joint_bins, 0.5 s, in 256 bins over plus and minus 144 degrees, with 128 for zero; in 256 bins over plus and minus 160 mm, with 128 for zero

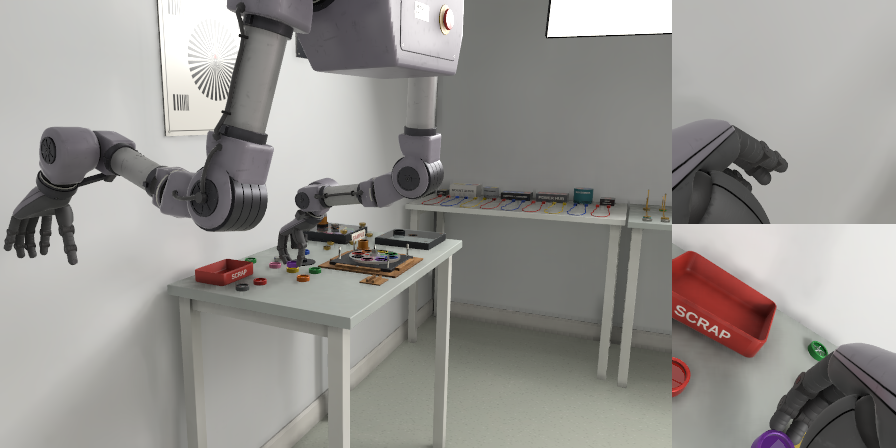R joints -3 6 84 1 -45 8, 461 -320 47, 0 0 -100, 99 -11 0, 30, tips 15 23 124, 22 69 125, 5 68 126, -11 40 60, -27 38 55. L joints 5 9 102 8 -70 2, 511 318 190, 0 0 -100, -100 0 0, 96, tips 15 12 123, 26 -105 124, 5 -106 125, -16 -106 122, -40 -102 103. Torso joints 653. Base. Camera -478 850 434, 55 -81 -19, -83 -56 0

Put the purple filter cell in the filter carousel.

115 143 136 137 133 138 41 128 128 128 128 128 128 128 128 128 128 129 126 128 129 127 128 128 128 128 128 128 255 128 128 128 128 128 128 128 128 128 128 128 128 128 128 128 128 128 128 128
